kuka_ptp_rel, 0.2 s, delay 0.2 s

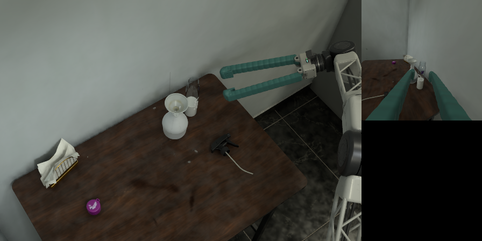R joints -1 46 69 68 94 62, 986 391 182, -24 92 -31, 97 26 0, 68. Torso joints 187. Camera -123 440 1700, 52 5 -85, 17 -98 4

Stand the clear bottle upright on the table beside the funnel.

END
